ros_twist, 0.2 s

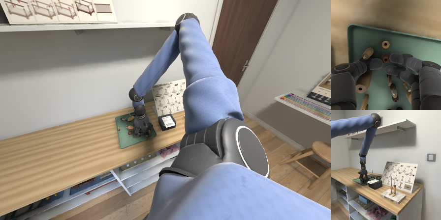R 558 -450 12, 0 0 -100, 43 90 0, 9, tips 0 -19 159, 15 17 160, -15 9 159. Base. Head -56 40. Camera 103 -79 726, 43 -63 -65, -83 -56 0

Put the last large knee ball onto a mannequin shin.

twist: {linear: {x: 0.000, y: 0.000, z: 0.000}, angular: {x: 0.00, y: 0.00, z: 0.00}}
gripper: {position: 0.000}
thumb: {thumb_x: 0.000, thumb_y: -0.002, thumb_z: -0.007}
index: {index_x: 0.000, index_y: 0.006, index_z: -0.006}
middle: {middle_x: 0.000, middle_y: -0.001, middle_z: -0.005}
cmd_vel: {linear: {x: 0.000, y: 0.000}, angular: {z: 0.00}}
head: {pan: 0.00, tilt: 0.00}
